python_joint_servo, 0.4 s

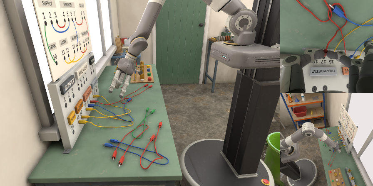R joints 20 45 12 110 -45 -5 -58, 703 -54 83, 52 10 -85, -7 99 7, 5, tips 0 -17 159, 30 109 169, 0 11 160, -30 108 169. Torso joints 819. Camera 623 925 479, -5 -91 -41, -100 8 -4
arm.servo_j([0.342, 0.787, 0.218, 1.913, -0.783, -0.095, -1.009])
arm.gripper.move(0.005)
arm.move_thumb(0.000, -0.017, 0.159)
arm.move_index(0.030, 0.109, 0.169)
arm.move_middle(0.000, 0.011, 0.160)
arm.move_ring(-0.030, 0.108, 0.169)
torso.move(0.819)

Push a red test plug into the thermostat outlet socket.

arm.servo_j([0.199, 0.896, 0.126, 1.722, -0.684, -0.020, -0.947])
arm.gripper.move(0.000)
arm.move_thumb(0.000, -0.004, 0.150)
arm.move_index(0.030, 0.104, 0.172)
arm.move_middle(0.000, -0.007, 0.148)
arm.move_ring(-0.030, 0.103, 0.172)
